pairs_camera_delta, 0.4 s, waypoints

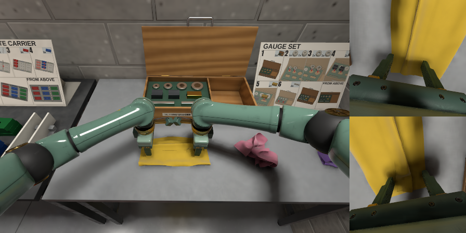R 89 115 671, 0 62 79, 3 -78 62, 63. L -101 115 671, 0 63 78, -1 78 -63, 63. Base. Head 0 50. Camera 602, 0 -64 -77

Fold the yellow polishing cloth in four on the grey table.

R: position x=+3 y=-4 z=-19 rotation rx=+0.1 ry=+0.1 rz=-0.1 grip=-31 | L: position x=-2 y=-3 z=-19 rotation rx=+0.6 ry=+0.0 rz=+0.0 grip=-31 | base forward=+0 left=+0 turn_left=+0.0
